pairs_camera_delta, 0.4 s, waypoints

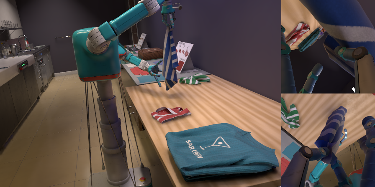R 186 -440 1627, 15 89 42, -97 22 -11, 0, tips 0 -6 121, 75 0 122, 0 4 120, -76 0 121. L 145 -131 1738, 56 38 -73, 83 -24 51, 34, tips 0 24 124, 91 0 113, 0 -23 123, -96 0 108. Base. Camera 1357, -11 -95 -29

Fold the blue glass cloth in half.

R: position x=+0 y=+0 z=+0 thumb thumb_x=+0 thumb_y=+23 thumb_z=-20 index index_x=+0 index_y=+0 index_z=+0 middle middle_x=+0 middle_y=-31 middle_z=-30 ring ring_x=-1 ring_y=+0 ring_z=+0 | L: position x=+3 y=-3 z=-1 grip=-18 thumb thumb_x=+0 thumb_y=-7 thumb_z=-3 index index_x=+4 index_y=+0 index_z=-3 middle middle_x=+0 middle_y=+8 middle_z=-3 ring ring_x=+1 ring_y=+0 ring_z=+1 | base forward=+0 left=+0 turn_left=+0.0
